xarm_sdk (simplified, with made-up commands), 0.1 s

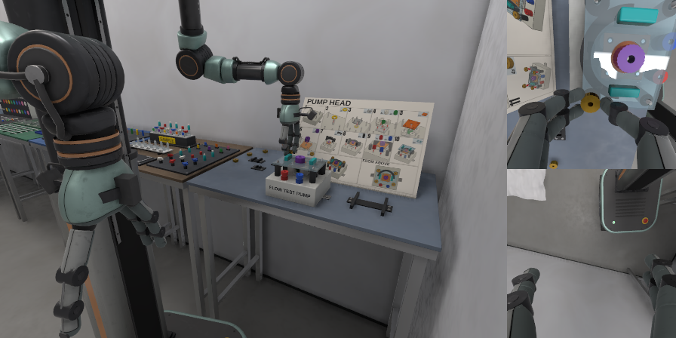R 182 -289 138, 0 0 -100, 0 100 0, 126, tips 0 -75 146, 12 74 147, -12 74 147. L 325 332 123, 0 0 -100, -29 -96 0, 18, tips 0 19 145, 12 -16 147, -12 -17 147. Base. Camera 412 -512 374, -22 91 -35, 97 23 -2
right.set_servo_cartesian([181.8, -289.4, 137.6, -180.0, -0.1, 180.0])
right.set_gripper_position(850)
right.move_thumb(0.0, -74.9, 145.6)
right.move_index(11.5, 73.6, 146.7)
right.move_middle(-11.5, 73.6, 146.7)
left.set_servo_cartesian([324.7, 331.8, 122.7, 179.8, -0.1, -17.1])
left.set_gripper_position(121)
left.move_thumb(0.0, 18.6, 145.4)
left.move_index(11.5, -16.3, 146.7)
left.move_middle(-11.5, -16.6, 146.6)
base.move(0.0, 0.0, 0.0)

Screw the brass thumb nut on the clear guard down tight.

right.set_servo_cartesian([181.7, -289.5, 137.6, -180.0, -0.1, 180.0])
left.set_servo_cartesian([324.0, 332.1, 122.6, 179.7, 0.0, -44.7])
left.set_gripper_position(0)
left.move_thumb(0.0, -1.4, 136.9)
left.move_index(11.5, -2.5, 141.1)
left.move_middle(-11.5, -3.4, 141.0)
